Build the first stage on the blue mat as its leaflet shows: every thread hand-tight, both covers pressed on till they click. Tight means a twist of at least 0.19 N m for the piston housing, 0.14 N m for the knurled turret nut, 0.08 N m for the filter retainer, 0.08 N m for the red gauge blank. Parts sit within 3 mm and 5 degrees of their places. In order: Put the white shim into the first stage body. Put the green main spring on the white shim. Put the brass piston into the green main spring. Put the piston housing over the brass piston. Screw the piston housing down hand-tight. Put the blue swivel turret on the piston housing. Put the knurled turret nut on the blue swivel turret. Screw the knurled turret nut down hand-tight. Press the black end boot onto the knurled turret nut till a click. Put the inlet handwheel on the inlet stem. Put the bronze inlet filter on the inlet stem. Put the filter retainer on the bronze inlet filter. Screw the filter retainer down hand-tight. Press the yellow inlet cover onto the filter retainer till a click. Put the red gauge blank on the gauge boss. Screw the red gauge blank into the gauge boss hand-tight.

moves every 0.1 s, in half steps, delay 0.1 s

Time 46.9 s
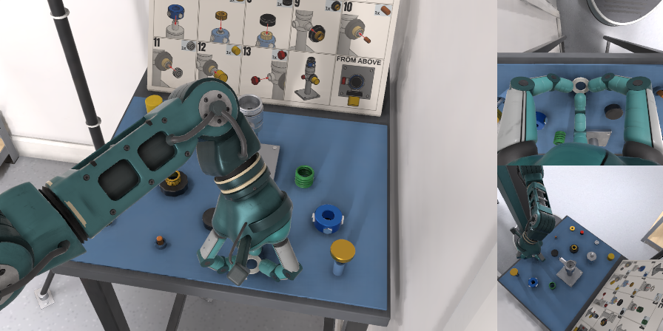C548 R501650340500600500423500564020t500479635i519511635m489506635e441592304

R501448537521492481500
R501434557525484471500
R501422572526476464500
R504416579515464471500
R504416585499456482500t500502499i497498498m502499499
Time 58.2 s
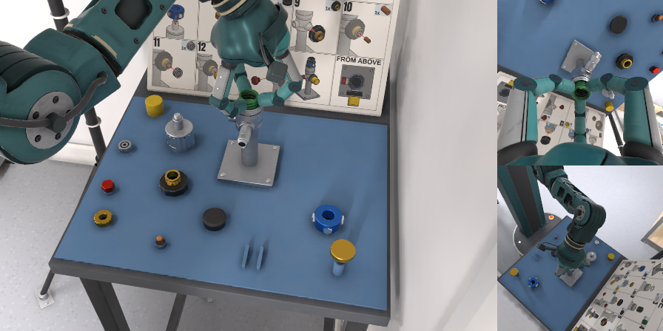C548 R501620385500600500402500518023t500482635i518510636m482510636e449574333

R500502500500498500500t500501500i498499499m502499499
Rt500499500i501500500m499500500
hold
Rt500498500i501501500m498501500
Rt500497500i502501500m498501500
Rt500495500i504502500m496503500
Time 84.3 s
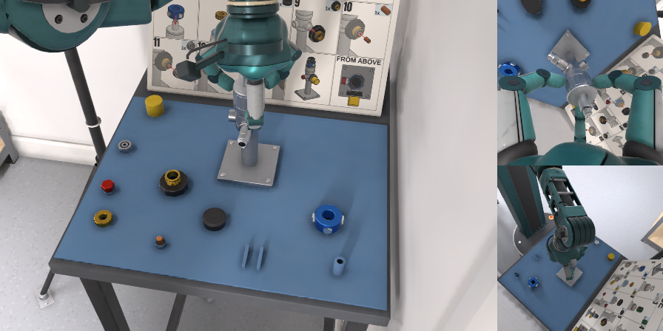C548 R500617385492597523473475593050t500466637i529517638m471517638e460549336

R499500502501396498500
R499502502501398498500
R497500500500400500500
R498500499500398500500
R500500500501398498500
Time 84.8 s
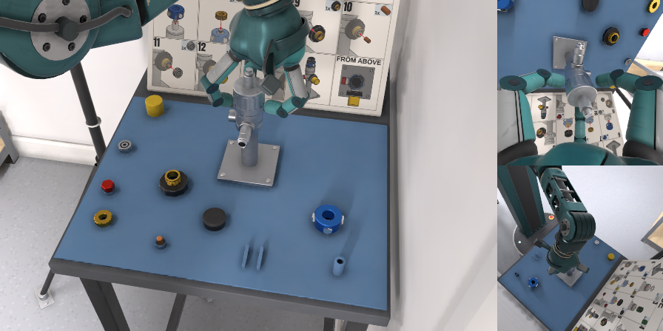C548 R500618385477597510412475540051t500466638i530517639m471517638e458552334

R501500498501398498500
R498500499500398500500
R500500500500406500500
R501500498500442500500
R501500498501478498500
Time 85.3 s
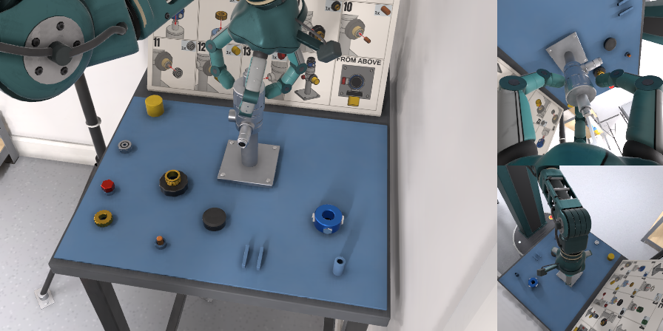C548 R499617385479597487415475453051t500466638i530517639m471517638e456555332

hold
hold
Rt500504498i497498498m502499498
R500500500499502502500t500506498i495497498m504498498
Rt500505499
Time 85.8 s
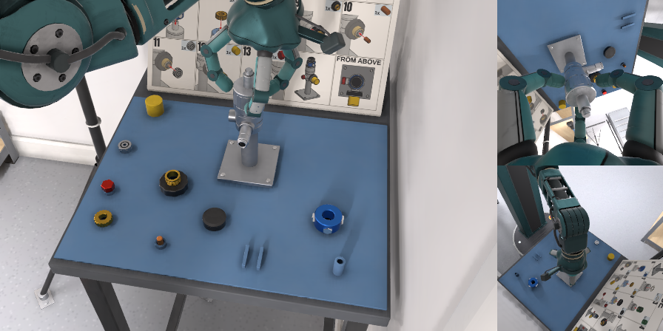C548 R500618385481597486420476445050t500467638i529517638m471517638e456556331

R501500498500502500500t500502500i497498499m504498499
Rt500496502i495497500m505497500
R498500499500502500500t500496501m501500500
R498500499500510500500t500503499i499500499
R500500500500522500500t500510496i494497496m507496496
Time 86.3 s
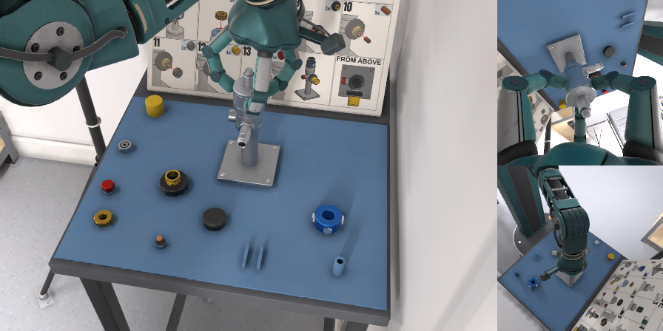C548 R500618384480597486419475446042t500468638i524514637m475514637e456556331

R500500500500552500500t500514494i489493492m513493492
R500500500500582500500t500514493i486492491m515491491
R498500499500596500500t500510495i490494494m512493493
R498498499500598500500t500511495i489494494
R500498500499600502500t500510495i490495494
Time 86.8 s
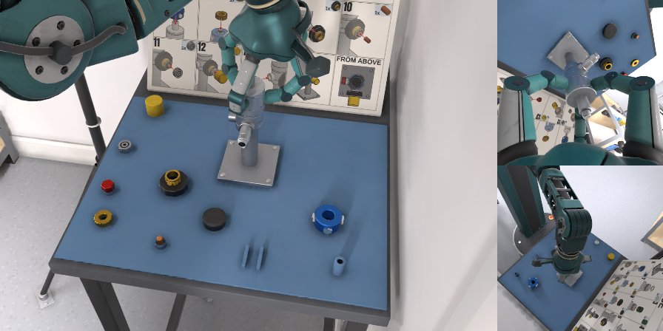C548 R500618385476597499403476496039t500471637i523513636m475514636e456555332

R500498500499600502500
R500498500500598500500
R502498501502598501500t500511494i489494493m513493492
R502498501500598503500i490495494m512494493
R502498501500598503500i489494493m513493492
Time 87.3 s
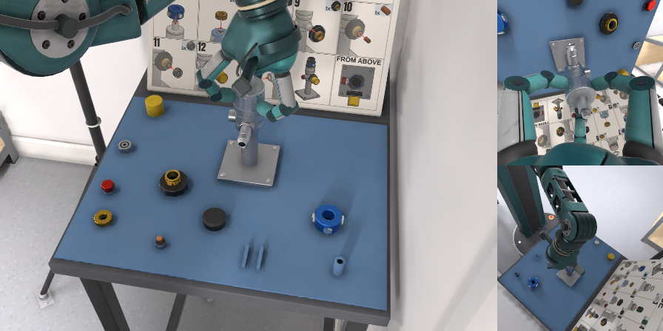C548 R500618385485597519438476575039t500471637i523513636m475514636e458551335

R502498501502598501500t500513493i487493492m515492491
R503498500502600501500i486492491m516491490
R503498500502600501500
R503498500502592501500
R503498500502558501500t500514492m516492490
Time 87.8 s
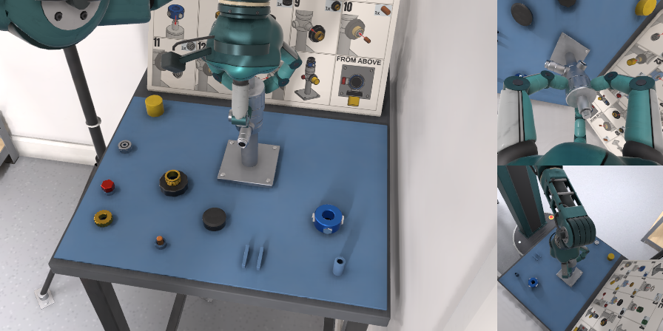C548 R500618386505597523522476595039t500471637i523513636m476514636e461547337

R504498498502522501500
hold
hold
Rt500507497i492496497m509496496
Rt500500499i499500500m501500500
Rt500499500i501500500m499500500
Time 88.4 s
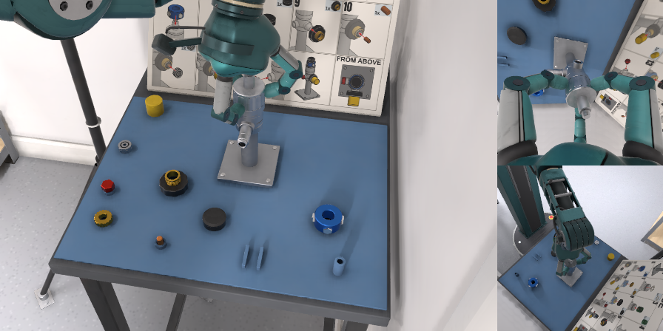C548 R500618386511597521546477586039t500471637i523513636m476514636e462545338

R502500497501492498500t500498500i501501500m499501500
R503500500503458500500t500497500i501501499m498501499
R502500501503420500500t500497500i501500499m498501500
R500500500502402501500t500496501i504502501m497502502
R498500499500398500500t500497502i504502502
